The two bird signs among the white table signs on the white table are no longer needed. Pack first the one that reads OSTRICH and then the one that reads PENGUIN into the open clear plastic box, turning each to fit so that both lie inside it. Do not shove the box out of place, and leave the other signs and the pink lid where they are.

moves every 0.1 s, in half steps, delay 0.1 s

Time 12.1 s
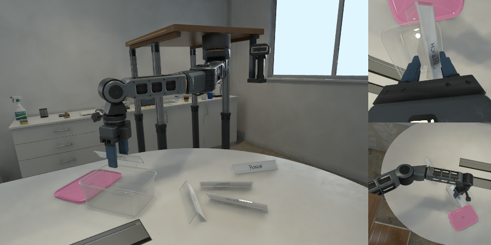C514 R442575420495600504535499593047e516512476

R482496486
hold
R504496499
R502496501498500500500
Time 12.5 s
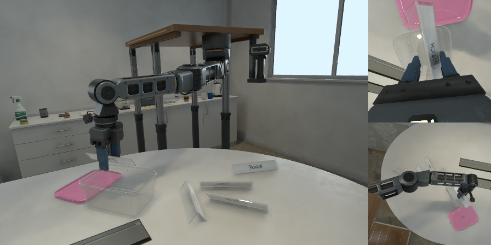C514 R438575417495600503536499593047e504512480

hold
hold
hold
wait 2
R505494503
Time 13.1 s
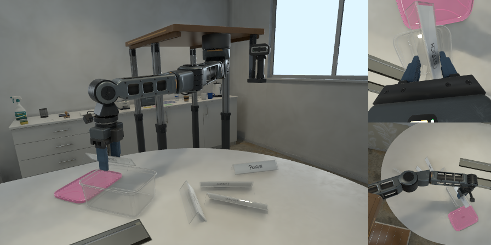C514 R438575417495600502536500593047e504512480

hold
hold
R501496504
hold
R510498499
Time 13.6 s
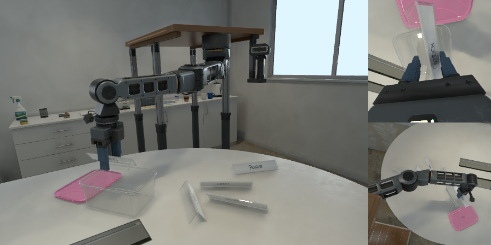C514 R438575417495600502536500593047e505512479

R525500494
R542506485500498500500
R551514481e540504488
R544532487
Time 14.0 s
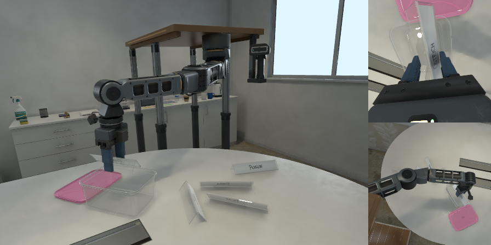C514 R443576415495600502536500593047e510513478

R527550493
R508564500
R500566502
R500560502
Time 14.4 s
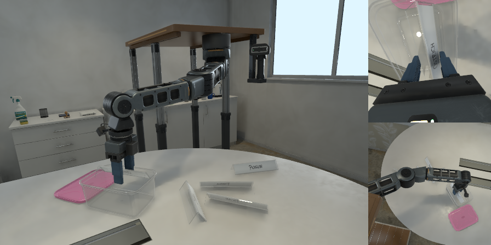C514 R449586413495600502535500594047e513517477

R499548502
R499534502
R501526504
R501516504500500500514
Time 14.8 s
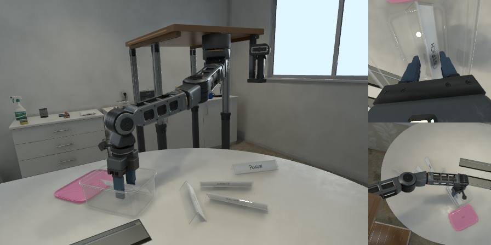C514 R449598413495600502535500594047e509524479

R500506502500500500511
R500498502
hold
hold
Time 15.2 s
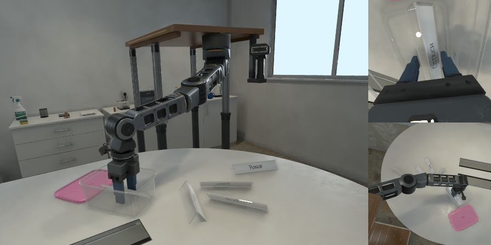C514 R449600413495600502535500594057e508525480

hold
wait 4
R499494504
hold
R499496502
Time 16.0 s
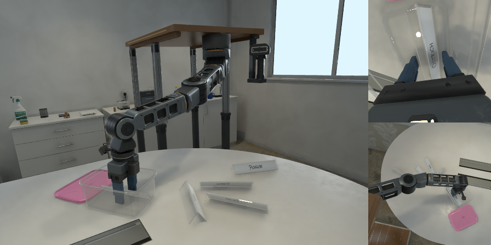C514 R449600413495600502535500594058e508525480

hold
hold
R501476504
R501452504
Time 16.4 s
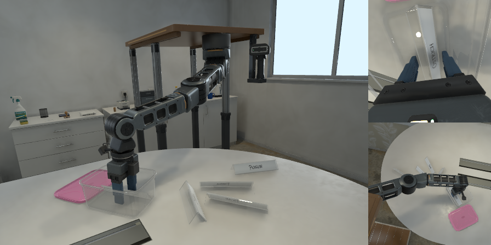C514 R449600413495600502535500594058e507525480

R502420501e524454481
R500402502e523448484
R507390504e533444483
R518394512500498500512
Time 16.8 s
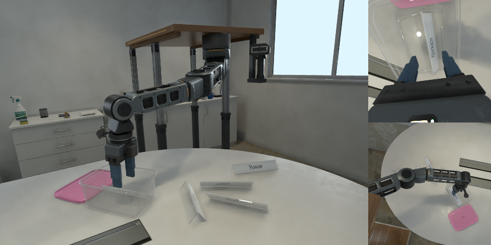C514 R449584413495600502535500594058e512517477

R551420522500492500500
R581452535500488500500
R603480540500486500500e640498483
R604494544500486500500e635502495
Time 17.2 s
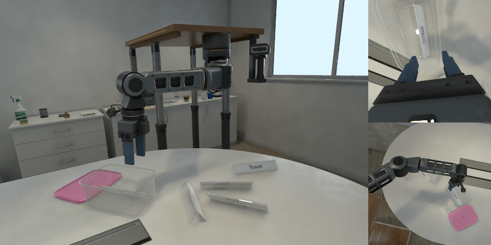C514 R461570418495600501530501595061e531510473

R606504545502486500500e627510505
R606506545502486500500e621512513
R606504545502486501500e621508521
R604504546502486501500
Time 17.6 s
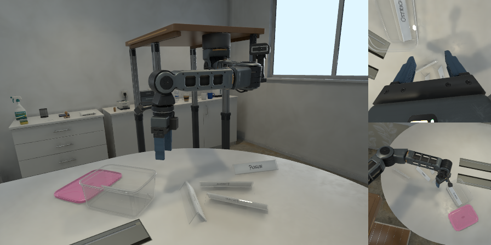C514 R482570427494600500520501598070e558511473

R604504546502484500500
R604504544500484500500e605510539
R606506543500486500500e604504546
R606506545502486500500
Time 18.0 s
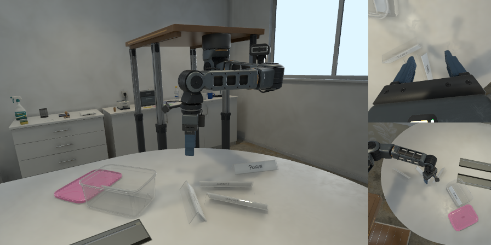C514 R504571436494600500509501600070e582513480

R604504546502486500500
R604504544502486500500e592512563
R604504544502486500500e590506568
R604504544500486500500e584502571
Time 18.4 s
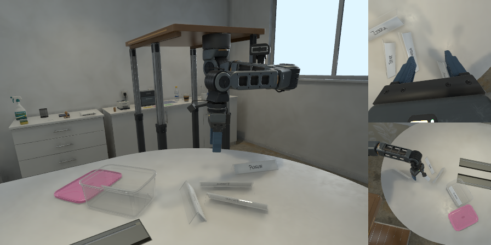C514 R526573445494600500499500600070e602515492

R604508546500486500500e579506577
R602512544502486500500e574508580
R593526540502486500500e563518579
R577540534500488500500e549524570
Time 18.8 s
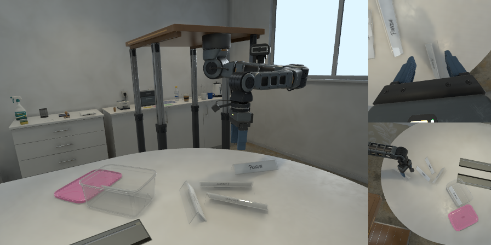C514 R548575454493600499489500599070e619516508

R549544523
R522538513500498500500
R505522505
hold
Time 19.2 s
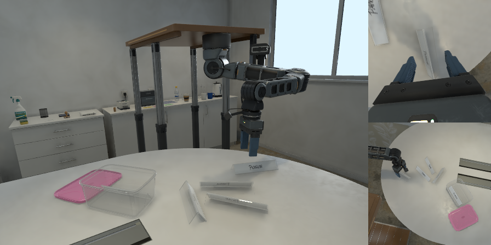C514 R557584458493600499485500599070e626521519

hold
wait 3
R494498500
hold
hold
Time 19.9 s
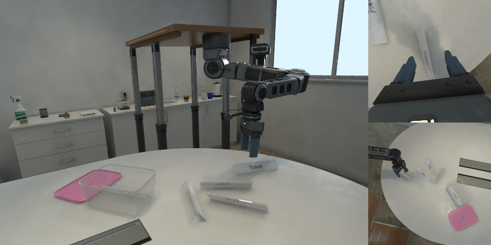C514 R556585458493600499485500599070e626522519

hold
R506512500500498500500
R513530501
R523548500
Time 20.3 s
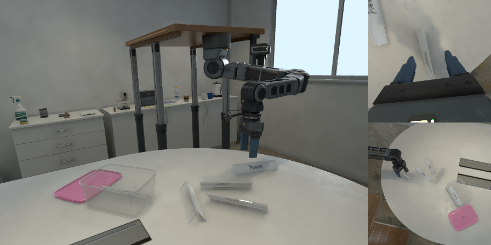C514 R557586458493600499484500599070e626523519

R527558499501498498500e504526516
R523556500e503522514
R515546502e501522510
R507532502e500518508
